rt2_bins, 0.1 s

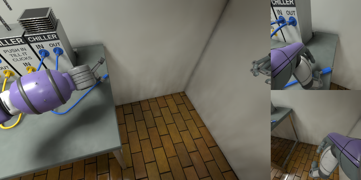R 425 -403 191, -26 41 -87, 96 17 -20, 16, tips 17 25 107, 17 68 108, 6 43 74, -10 40 66. L 586 182 41, 42 -33 -85, -62 -79 0, 16, tips 17 -26 106, 17 -69 108, 6 -44 74, -10 -40 66. Base. Head 0 52. Camera 144 0 500, 62 0 -79, 0 -100 0

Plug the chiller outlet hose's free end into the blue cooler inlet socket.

0 128 128 128 128 128 128 214 128 128 128 128 128 128 128 128 128 128 128 128 128 128 127 128 128 128 212 128 128 128 128 128 128 128 128 128 128 128 128 128 128 128 128 128
